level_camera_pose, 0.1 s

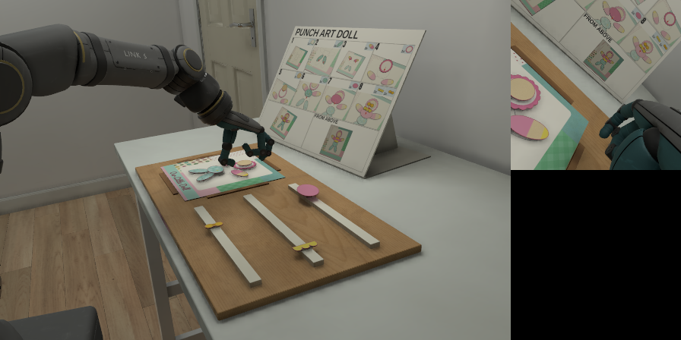R -35 292 785, 0 100 0, 95 0 32, 30, tips 12 10 91, 13 69 91, 5 37 62. Camera 1129, -3 36 93, 100 7 0
R491573446500600500595500532030t500500500i500500500m500500500

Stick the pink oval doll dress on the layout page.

R504573437500600500596500528030t500499500
